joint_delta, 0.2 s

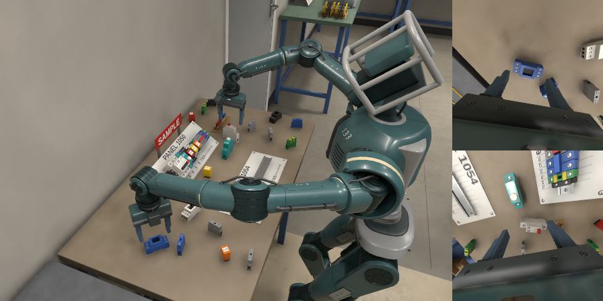R joints 113 26 -125 69 -62 77 125, 574 -203 127, 0 -1 -100, 100 -2 0, 79. L joints 104 40 -124 54 -67 77 -35, 587 394 75, -1 1 -100, -68 -73 0, 72. Torso joints 398. Base. Camera 137 962 915, 29 -74 -61, -93 -37 1

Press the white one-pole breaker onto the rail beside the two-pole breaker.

R484503489451501503599500 B500500500
